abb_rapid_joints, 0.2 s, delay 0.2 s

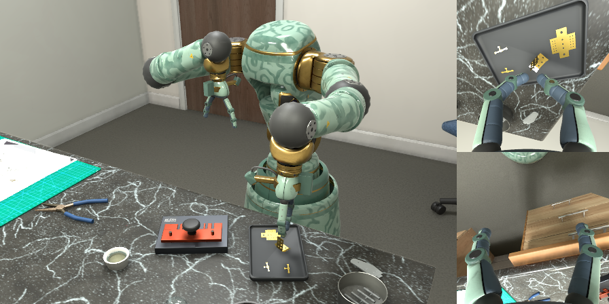R joints 102 11 -66 106 95 -113 6, 356 37 79, 0 0 -100, 0 100 0, 83, tips 0 -50 96, 0 49 97. L joints 109 43 -80 38 81 -95 19, 557 389 46, 10 3 -99, -90 -42 -11, 8, tips 0 9 96, 0 -9 97. Torso joints 150. Camera 999 718 457, -63 -64 -45, -70 71 -3
T_ROB_R: MoveAbsJ [102.0,10.9,-66.3,106.2,95.3,-112.9,6.1], vmax, fine, tool0;
T_ROB_R: g_MoveTo 83.2;
T_ROB_R: Set_thumb [0.0,-49.5,96.4];
T_ROB_R: Set_index [0.0,49.0,96.9];
T_ROB_L: MoveAbsJ [109.0,43.0,-80.5,38.1,80.6,-95.0,19.1], vmax, fine, tool0;
T_ROB_L: g_MoveTo 7.5;
T_ROB_L: Set_thumb [0.0,9.3,96.3];
T_ROB_L: Set_index [0.0,-9.2,96.9];
Set_torso [149.6];

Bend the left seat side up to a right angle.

T_ROB_L: MoveAbsJ [108.7,44.5,-80.0,36.0,84.8,-93.4,63.4], vmax, fine, tool0;
T_ROB_L: g_MoveTo 7.6;
T_ROB_L: Set_index [0.0,-9.3,96.9];
